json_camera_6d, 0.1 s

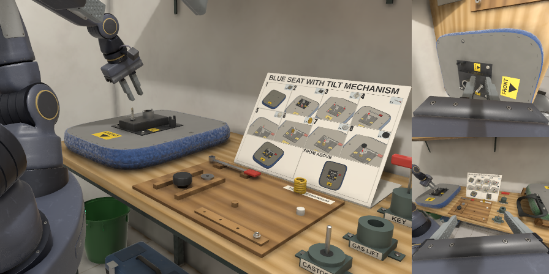R -62 -127 353, 43 17 89, 89 8 -45, 110. L -219 -133 1146, 29 77 57, -68 58 -44, 22. Base. Camera 391, 0 -96 -28
{"right": {"position": [-0.062, -0.127, 0.353], "rotation": [0.148, -0.982, 0.119, 0.890, 0.080, -0.449], "gripper": 0.110}, "left": {"position": [-0.219, -0.133, 1.146], "rotation": [0.671, 0.260, -0.694, -0.683, 0.580, -0.444], "gripper": 0.022}, "base": [0.000, 0.000, 0.000]}

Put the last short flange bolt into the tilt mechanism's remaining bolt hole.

{"right": {"position": [-0.062, -0.126, 0.353], "rotation": [0.148, -0.982, 0.118, 0.890, 0.080, -0.448], "gripper": 0.110}, "left": {"position": [-0.182, -0.107, 1.097], "rotation": [0.751, 0.109, -0.651, -0.562, 0.622, -0.545], "gripper": 0.022}, "base": [0.000, 0.000, 0.000]}
